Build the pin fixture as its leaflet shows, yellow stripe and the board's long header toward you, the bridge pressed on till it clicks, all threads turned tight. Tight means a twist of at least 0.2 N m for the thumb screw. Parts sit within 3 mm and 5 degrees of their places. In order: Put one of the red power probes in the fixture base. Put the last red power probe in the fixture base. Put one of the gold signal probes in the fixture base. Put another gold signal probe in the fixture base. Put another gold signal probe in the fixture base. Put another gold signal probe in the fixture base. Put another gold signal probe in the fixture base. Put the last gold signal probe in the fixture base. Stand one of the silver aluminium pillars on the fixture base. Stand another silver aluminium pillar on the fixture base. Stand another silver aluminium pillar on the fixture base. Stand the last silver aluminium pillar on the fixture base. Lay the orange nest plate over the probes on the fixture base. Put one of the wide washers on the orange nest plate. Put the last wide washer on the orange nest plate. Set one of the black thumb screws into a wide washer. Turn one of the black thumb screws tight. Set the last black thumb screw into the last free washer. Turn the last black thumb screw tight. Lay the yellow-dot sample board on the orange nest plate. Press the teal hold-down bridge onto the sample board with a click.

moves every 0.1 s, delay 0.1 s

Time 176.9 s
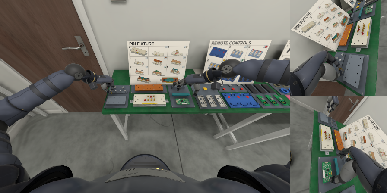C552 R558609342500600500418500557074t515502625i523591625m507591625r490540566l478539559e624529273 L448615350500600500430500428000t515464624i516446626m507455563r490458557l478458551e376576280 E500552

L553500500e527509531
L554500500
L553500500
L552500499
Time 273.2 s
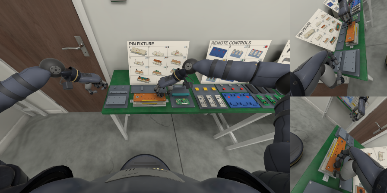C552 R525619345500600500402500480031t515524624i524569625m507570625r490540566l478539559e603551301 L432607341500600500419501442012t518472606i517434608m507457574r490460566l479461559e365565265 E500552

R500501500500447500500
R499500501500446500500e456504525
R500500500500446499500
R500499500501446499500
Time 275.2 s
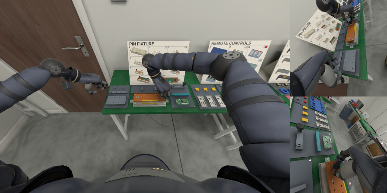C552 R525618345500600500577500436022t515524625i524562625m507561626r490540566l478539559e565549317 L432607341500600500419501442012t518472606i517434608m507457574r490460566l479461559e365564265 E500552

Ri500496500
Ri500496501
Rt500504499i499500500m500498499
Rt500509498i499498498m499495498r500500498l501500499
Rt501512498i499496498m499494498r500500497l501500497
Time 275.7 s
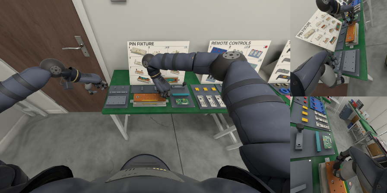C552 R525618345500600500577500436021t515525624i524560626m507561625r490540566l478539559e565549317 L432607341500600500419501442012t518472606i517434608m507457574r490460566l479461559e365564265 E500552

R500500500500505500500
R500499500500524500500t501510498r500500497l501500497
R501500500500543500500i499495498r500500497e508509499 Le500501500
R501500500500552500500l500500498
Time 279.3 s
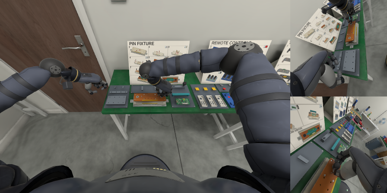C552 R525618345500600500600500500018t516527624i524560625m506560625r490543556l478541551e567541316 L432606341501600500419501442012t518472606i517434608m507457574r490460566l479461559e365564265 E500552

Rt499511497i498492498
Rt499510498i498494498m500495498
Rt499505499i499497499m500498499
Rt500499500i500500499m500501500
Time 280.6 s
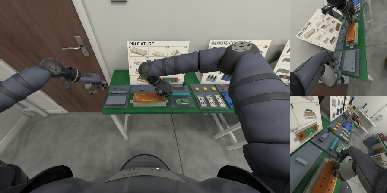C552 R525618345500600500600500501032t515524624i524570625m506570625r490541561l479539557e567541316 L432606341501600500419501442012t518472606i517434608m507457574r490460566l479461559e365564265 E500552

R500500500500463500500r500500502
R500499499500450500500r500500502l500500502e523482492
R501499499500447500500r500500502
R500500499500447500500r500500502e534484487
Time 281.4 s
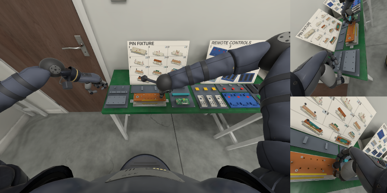C552 R525618345501600500520500598032t515524624i524570625m506570625r490540566l478539560e592531306 L432606341501600500419501442012t518472606i517434608m507457574r490460566l479461559e365564265 E500552

R501500500500447501500
R501500501500453501500
R501499501500462501500
R500500500500467500500
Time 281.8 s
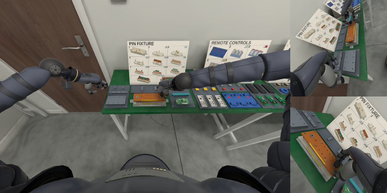C552 R525618345500600500450501586032t515524624i524570625m506570625r490540566l479539560e603531298 L432606341500600500419501442012t518472606i517434608m507457574r490460566l479461559e365564265 E500552

R500500500500470500500e487473500
R500499501500477501500e484476502
R500498503500482501500e498496500
R500500501500483500500
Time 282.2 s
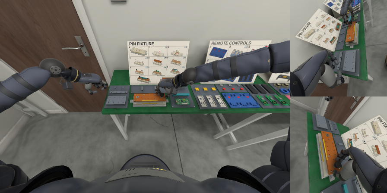C552 R525618345500600500420500560032t515524624i524570625m506570625r490540566l479539560e600524298 L432606341501600500419501442012t518472606i517434608m507457574r490460566l479461559e365565265 E500552

R501500500500483500500
R502501500500483500500
R501500500500481500500
R500500499500473500500
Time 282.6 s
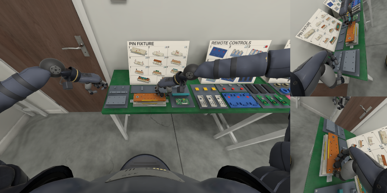C552 R525618345500600500408500538032t515524624i524570625m506570625r490540566l479539560e606536297 L432606341500600500419501442012t518472606i517434608m507457574r490460566l479461559e365564265 E500552

R500500500500465500500
R500500500500460500500e488526513
R500500500500454500500
R499500500500448500500e468515523
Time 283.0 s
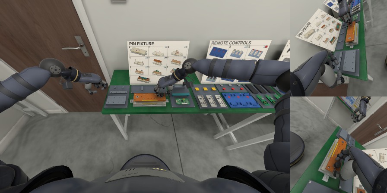C552 R525618345501600500401501486032t515524624i524570625m506570625r490540566l479539560e602548302 L432606341500600500419501442012t518472606i517434608m507457574r490460566l479461559e365564265 E500552

R499500500500446500500
R499500501500446500500e455507525
R500501501500446499500
R501501500501446499500e454500519
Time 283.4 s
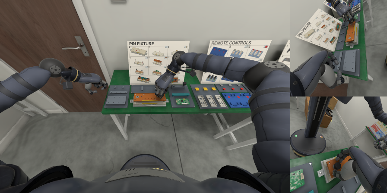C552 R525618345499600500441499420032t515524624i524570625m506570625r490540566l479539560e585552312 L432606341500600500419501442012t518472606i517434608m507457574r490460566l479461559e365564265 E500552

R500501500501447499500
R500500501501447498500e460495511
R500500501501446498500
R501499501501446499500e474489505
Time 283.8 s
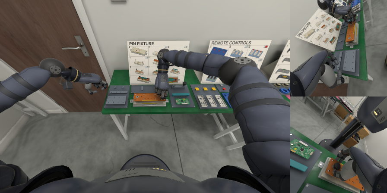C552 R525618345499600500525500403032t515524624i524570625m506570625r490540566l479539560e569551317 L432606341500600500419501442012t518472606i517434608m507457574r490460566l479461559e365564265 E500552

R501500501501446499500
R501500500501454498500
R500499500501475498500
hold
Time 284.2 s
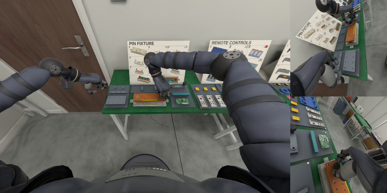C552 R525618345500600500576500435032t515524624i524570625m506570625r490540566l479539560e564547317 L432606341501600500419501442012t518472606i517434608m507457574r490460566l479461559e365564265 E500552

hold
R501501501500500500500t500505500i499496500m500495500
hold
Ri500496500m500495500
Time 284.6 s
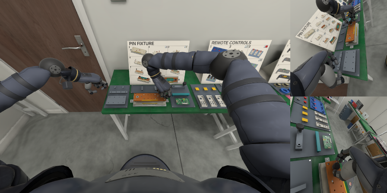C552 R525618346500600500577500436028t515525624i524568625m506567626r490540566l479539560e564547317 L432606341501600500419501442012t518472606i517434608m507457574r490460566l479461559e365564265 E500552

Rt500499500i500496500m500495500
Ri500496500m500495500
Ri500496500m500495500
Ri500496500m500494500
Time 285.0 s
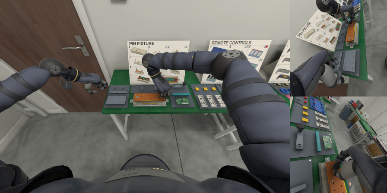C552 R525618346500600500577500436022t515524625i524562625m506561626r490540566l479539560e564547317 L432606341500600500419501442012t518472606i517434608m507457574r490460566l479461559e365564265 E500552

Ri500496501m500500499
Ri500496500
Rt500502500i500499500m500498499
Rt501508499i499498499m500494499l500500499
Rt501513497i499495498m500492498r500500497l500500497
Ri499494498l501500497
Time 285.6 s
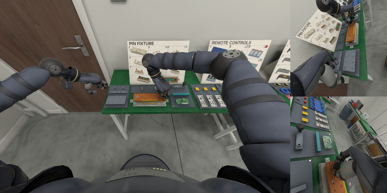C552 R525618346500600500577500436020t515525625i524560626m506560626r490540566l478539559e564547317 L432606341500600500419501442012t518472606i517434608m507457574r490460566l479461559e365564265 E500552

Rr500500497
R500500500500508500500i499495498r500500497l501501498e499498500
R500500500500529500500t501510498l501501498
R500500500501546500500r500500497l500500498
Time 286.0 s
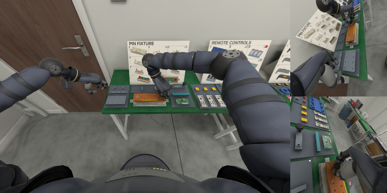C552 R525618346500600500570500429019t515526624i524559625m506560626r490540562l479540556e564548317 L432606341501600500419501442012t518472606i517434608m507457574r490460566l479461559e365564265 E500552

R501500500500552500500t501511497r500500497l500500498e518510497 Le500500500
R501500501500553501500t501513497i499494498m500492497l500500498
R501500501500554500500t502514496m500491496r500501498l500501498e532505493
R502500501501554500500t503514497i499493498r500501498l500501498
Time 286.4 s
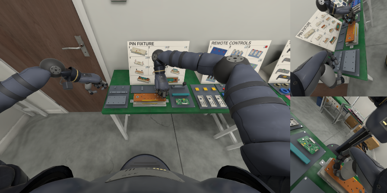C552 R525618345500600500501500400018t514526624i524559625m506560626r490540559l479540553e574552316 L432606341501600500419501442012t518472606i517434608m507457574r490460566l479461559e365565265 E500552

R502500501501554500500e545499486
R503500501500554501500r499501499l500501499
R503500500500554501500l500501499e548496478
R503500500501554500500
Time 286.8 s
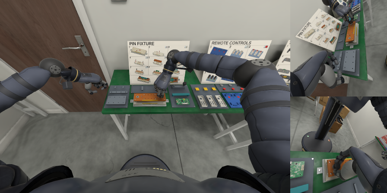C552 R525618345500600500429500430018t514527624i524559625m507561626r490541557l478541551e593552308 L432606341501600500419501442012t518472606i517434608m507457574r490460566l479461559e365564265 E500552

R504500500501554500500m499489495r500502499e541488474
R504500500500551500500e533483476
R504500499500545501500e522477481
R504501499501541500500
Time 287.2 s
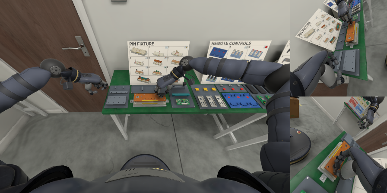C552 R525618346500600499400500507018t514528624i524560626m507561626r490543556l478542551e606544299 L432606341501600500419501442012t518472606i517434608m507457574r490460566l479461559e365564265 E500552

R503500498501535500500t504512497i498491497m499488495
R503500498501527500500
R503501498500522500500
R503500498500520499500e487469501
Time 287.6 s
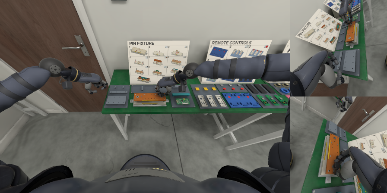C552 R525618346499600500411499545018t516528624i524561626m506561626r490543556l478542551e605531297 L432606341501600500419501442012t518472606i517434608m507457574r490460566l479461559e365564265 E500552

R503500497500519499500e492481500
R503501496499521499500e504503498
R503501496499527499500e515526497
R502501496500532499500e516539499
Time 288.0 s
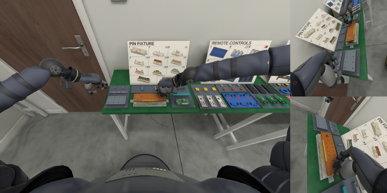C552 R525618346500600499429501571018t516529624i524561626m506561626r490543556l478542551e606532297 L432606341501600500419501442012t518472606i517434608m507457574r490460566l479461559e366564265 E500552

R503501497501536499500e506534504
R502500497500544499500t501511497m500488494
R501500497500550499500
R501501497500553499500e466507525
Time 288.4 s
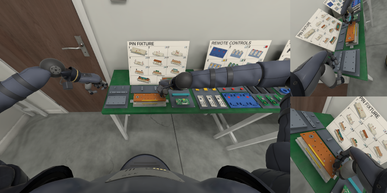C552 R525618346500600499481501598018t517529624i525562626m507561626r490543556l478542551e602543302 L432607341500600500419501442012t518472606i517434608m507457574r490460566l479461559e365564265 E500552

R501500497500554499500
R500500497500554499500e456503524
R500500497500553499500t498512497m499489496e454502521
R500500497500553499500
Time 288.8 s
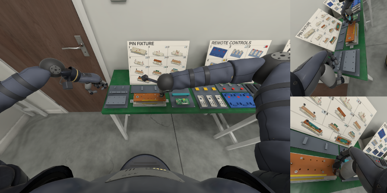C552 R525618346499600500557501582018t517528624i524561626m507560625r490543556l478542551e584544312 L432606341500600500419501442012t518472606i517434608m507457574r490460566l479461559e365564265 E500552

R500500497499553499500e460498513
R500500497499553499500e458486510
R499500498499548499500e464488507
R499500498499529499500
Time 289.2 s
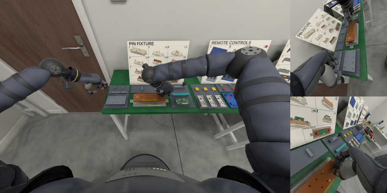C552 R525618346500600500600500509018t516527625i524560626m507559626r490543556l478542551e569542316 L432606341500600500419501442012t518472606i517434608m507457574r490460566l479461559e365564265 E500552

hold
R500500499500501500500
hold
R499500499
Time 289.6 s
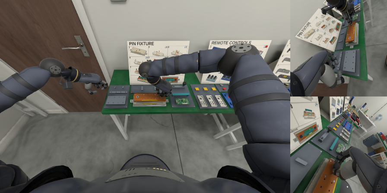C552 R525618346500600500600500500018t516526625i524559625m507559626r490543556l478542551e567542316 L432606341500600500419501442012t518472606i517434608m507457574r490460566l479461559e365564265 E500552

Rt500510498i499495499m499494497
Rt500503499i500499499m500498499
Rt500499500i500501500m500501500
Rt500498500i500502500m500502500
Rt500496500i500503500m500503500
Rt500495500i500505500m500505500
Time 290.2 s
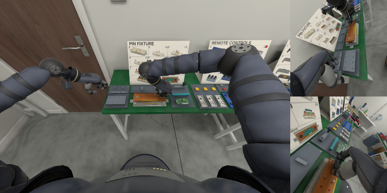C552 R525618346500600500600500500023t516524625i525562626m506562626r490543556l478542551e567542316 L432606341500600500419501442012t518472606i517434608m507457574r490460566l479461559e365564265 E500552

Rt499497500i500509500m500509500r500499502l500499501
Rt499501500i499507500r500498506l501498505
Ri499503500r500499505l500498504
Rr500497504l501498506
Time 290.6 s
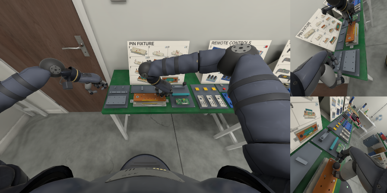C552 R525618345500600500600500501033t515522625i524570626m506570626r490541561l478540555e567543316 L432606341501600500419501442012t518472606i517434608m507457574r490460566l479461559e365564265 E500552

R500500500500495500500t500501500r500498503
R500500500500476500500r500499503l501500504e508489497
R501499500500457500500r500500502l500500502
R501499499500448500500r500500502
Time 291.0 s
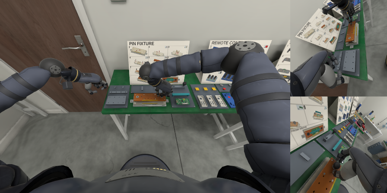C552 R525618346500600500594500534032t515523625i524570626m506570626r490540564l479539559e571539315 L432606341501600500419501442012t518472606i517434608m507457574r490460566l479461559e365564265 E500552

R501500499500447500500r500501502e531483489
R500500500500447500500
R500499500500447500500e539488483
R500500499500447501500
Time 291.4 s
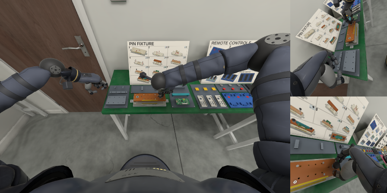C552 R525619346501600500541500591032t515523625i524570626m506570626r490540566l479539560e585533310 L432606341501600500419501442012t518472606i517434608m507457574r490460566l479461559e365564265 E500552

R501500499500447501500e544495476
R501500499500448501500e543504475
R501499500500450501500
R501500501500457501500
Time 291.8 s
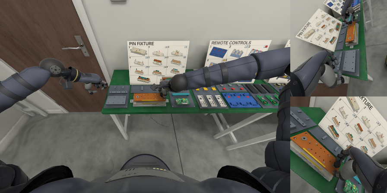C552 R525618345501600499466501594032t515523625i524570626m506570626r490540566l479539560e602533300 L432606341501600500419501442012t518472606i517434608m507457574r490460566l479461559e365564265 E500552

R500500501500464501500
R500500500500468500500e495477496
R500499501500472500500
R501499502500478501500e489483501
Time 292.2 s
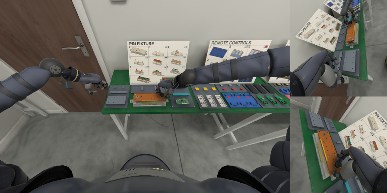C552 R525619345501600499425501566032t515523625i524570626m506571626r490540566l479539560e600524298 L432606341500600500419501442012t518472606i517434608m507457574r490460566l479461559e365564265 E500552

R501499502501482501500
R501500501501483500500e517527498
R501500500500483500500
R501500500499482500500
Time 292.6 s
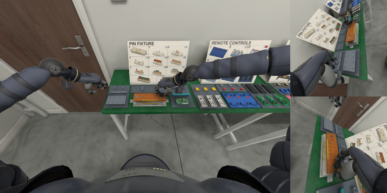C552 R525618345500600500409500542032t515523625i524570626m506571626r490540566l479539560e605532297 L432606341500600500419501442012t518472606i517434608m507457574r490460566l479461559e365564265 E500552

R500500500500477500500
R499500500500469500500
R500500500500463500500e493528510
R500501500500456500500
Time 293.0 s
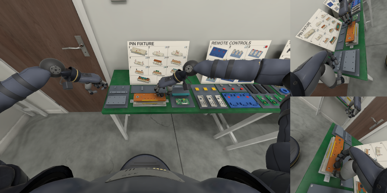C552 R525618345501600500400501503032t515523625i524570626m506571626r490540566l479539560e606545299 L432606341500600500419501442012t518472606i517434608m507457574r490460566l479461559e365564265 E500552

R500500500500450500500e474519520
R500500500500447500500
R499500501500446500500e457508525
R499501500500446500500
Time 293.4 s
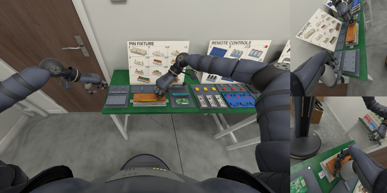C552 R525618345499600500426500433032t515523625i524570626m506571626r490540566l479539560e592552309 L432606341500600500419501442012t518472606i517434608m507457574r490460566l479461559e365564265 E500552

R500500500500446499500e453500520
R501501500501447499500
R500500501501447499500e459495512
R500500501501446498500
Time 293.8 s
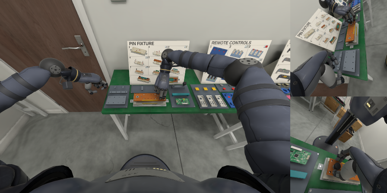C552 R525618345498600500495499400032t515523625i524570626m506571626r490540566l479539560e574552315 L432606341500600500419501442012t518472606i517434608m507457574r490460566l479461559e365564265 E500552

R500500501501446498500e469491506
R501500501501446498500
R501499501502447499500e486486502
R501500501501464499500
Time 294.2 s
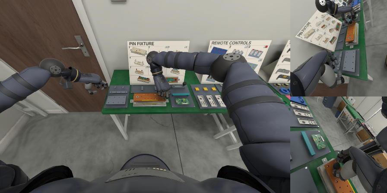C552 R525618345499600500568500427032t515523625i524570626m506571626r490540566l479539560e565548317 L432606341501600500419501442012t518472606i517434608m507457574r490460566l479461559e365564265 E500552

hold
R501500500501497499500
Rt500504500i500496500m500496500
R500500500500500500500t500506500i500494500m500494500
